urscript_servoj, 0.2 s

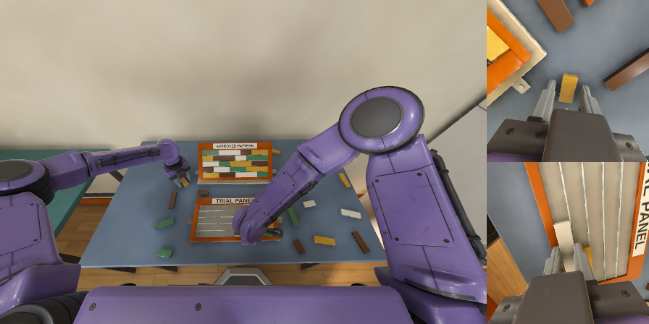R joints 122 -3 46 128 -87 -47 48, 293 -17 30, 15 0 -99, 99 1 15, 22. L joints 98 48 55 91 -64 -72 -78, 526 278 20, -1 0 -100, -67 74 0, 40. Torso joints 817. Base. Head 0 52. Camera 126 0 667, 62 0 -79, 0 -100 0
servoj([2.1220, -0.0608, 0.7987, 2.2389, -1.5171, -0.8234, 0.8405]) # right
rq_move(195) # right
servoj([1.7168, 0.8376, 0.9600, 1.5904, -1.1111, -1.2629, -1.3651]) # left
rq_move(146) # left
set_torso([0.817])
set_base([0.000, 0.000, 0.0000])
set_head([0.0005, 0.9024])

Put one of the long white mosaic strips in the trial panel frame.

servoj([2.1147, -0.0641, 0.7900, 2.2413, -1.5356, -0.8193, 0.8551]) # right
rq_move(219) # right
servoj([1.7010, 0.8403, 0.9710, 1.5884, -1.1257, -1.2590, -1.3629]) # left
set_torso([0.820])
set_base([0.000, 0.000, 0.0001])
